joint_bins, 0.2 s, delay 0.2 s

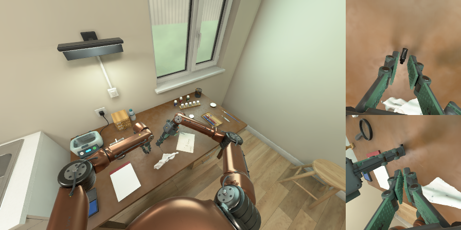R joints 43 62 -30 101 108 -73 34, 600 -208 853, 0 72 -69, 1 -69 -72, 4. L joints 95 14 -89 72 93 -75 -100, 630 -115 788, 0 0 -100, 8 -100 0, 21. Torso joints 322. Camera 135 -44 1625, 61 -38 -70, -53 -85 0

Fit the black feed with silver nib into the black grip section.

128 128 128 128 128 128 128 1 127 127 128 127 127 129 128 39 128
